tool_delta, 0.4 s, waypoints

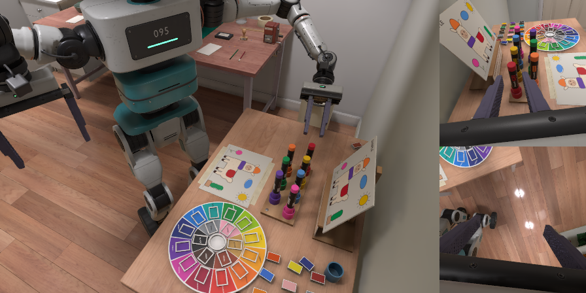R -377 422 438, 0 100 0, -81 0 -58, 128. L 293 604 681, -26 50 -83, -95 0 30, 38. Base. Camera 759, -2 70 72, 100 2 0

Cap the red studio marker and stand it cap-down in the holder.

R500500500 L506500466 B500500500
